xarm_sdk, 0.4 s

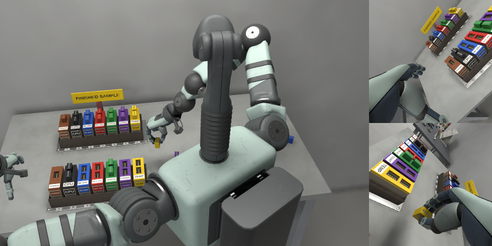R 424 -79 988, 0 0 -100, 77 64 0, 12, tips 12 27 104, 20 50 105, 5 52 105, -9 36 47. L 454 379 1074, 0 0 -100, -87 50 -1, 81, tips 13 27 93, 18 -105 93, 4 -106 95, -11 -106 91. Base. Camera -392 436 1873, 60 -47 -64, -62 -79 0
right.set_servo_cartesian([423.8, -79.4, 988.2, -179.9, 0.1, 130.0])
right.set_gripper_position(123)
right.move_thumb(12.2, 26.5, 104.3)
right.move_index(20.5, 49.8, 105.4)
right.move_middle(5.3, 51.8, 104.7)
right.move_ring(-9.0, 36.1, 46.7)
left.set_servo_cartesian([453.9, 379.4, 1074.1, -179.7, 0.0, -119.9])
left.set_gripper_position(850)
left.move_thumb(13.2, 27.3, 92.7)
left.move_index(17.7, -105.5, 93.1)
left.move_middle(3.7, -106.0, 94.9)
left.move_ring(-10.9, -106.3, 91.3)
base.move(0.0, 0.0, 0.0)

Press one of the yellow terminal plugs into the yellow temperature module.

right.set_servo_cartesian([416.2, 10.4, 981.3, -180.1, -0.1, 148.7])
right.set_gripper_position(0)
right.move_thumb(13.4, 37.0, 100.8)
right.move_index(19.2, 43.8, 103.3)
right.move_middle(5.2, 47.2, 102.8)
right.move_ring(-8.5, 35.6, 47.0)
left.set_servo_cartesian([454.0, 380.1, 1073.5, -179.7, 0.0, -119.9])
left.move_thumb(13.0, 27.3, 92.1)
left.move_index(17.7, -106.0, 93.1)
left.move_middle(3.7, -106.1, 94.8)
left.move_ring(-10.8, -106.4, 91.2)
base.move(0.1, -0.1, 0.0)
